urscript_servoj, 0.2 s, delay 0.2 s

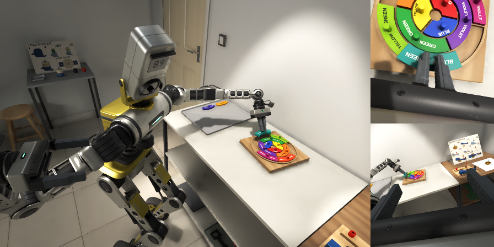R joints 128 130 -60 114 -25 85 -27, 162 -398 451, 73 68 -7, 68 -73 3, 110. L joints 55 63 -41 53 -79 78 -65, 532 496 87, 41 -43 -81, -72 -69 1, 10. Torso joints 319. Base. Camera 517 -623 786, -34 76 -55, 91 42 3
servoj([2.2304, 2.2762, -1.0481, 1.9813, -0.4353, 1.4822, -0.4731]) # right
rq_move(0) # right
servoj([0.9621, 1.1060, -0.7200, 0.9315, -1.3793, 1.3659, -1.1425]) # left
rq_move(231) # left
set_torso([0.319])
set_base([0.000, 0.000, 0.0000])

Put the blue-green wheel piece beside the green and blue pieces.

servoj([0.9328, 1.0912, -0.7232, 0.9199, -1.3777, 1.3323, -1.1657]) # left
rq_move(255) # left
set_base([0.000, 0.000, -0.0003])
